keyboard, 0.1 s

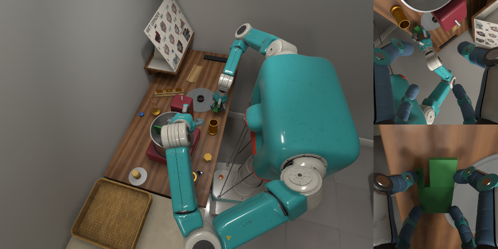R 139 996 738, -10 99 1, -49 -6 87, 58, tips 0 -36 123, 37 0 123, 0 35 123, -35 0 123. L -35 631 407, 9 71 70, -99 0 13, 73, tips 0 43 123, 43 0 123, 0 -43 123, -43 0 123. Base. Camera 1885, -5 85 52, 100 5 0

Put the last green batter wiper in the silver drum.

R> a15 r22 w3 i2 q6 j2 x14 L> x1
